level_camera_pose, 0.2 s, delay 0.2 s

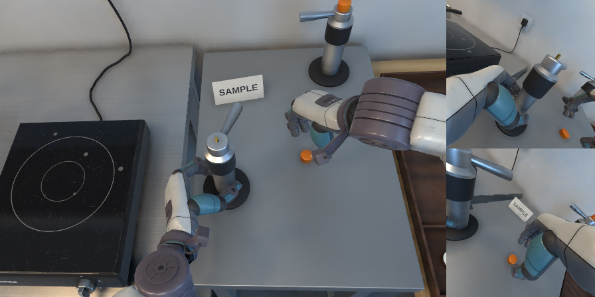R 116 639 383, 0 100 -1, -42 1 91, 56, tips 21 19 153, 30 96 154, 6 96 154. L -60 650 316, 65 50 57, 66 1 -76, 36, tips 22 -29 153, 30 -85 154, 6 -86 155. Camera 703, -8 86 51, 100 9 0
R529660346500600499458501591056t500500500i500500500m500500500 L485662329565550557566501424036t500500500i500500500m500500500

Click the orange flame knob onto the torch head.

R529664346500600500458500591057 L485662329565550557566501424021t504471492i500519495m500511497
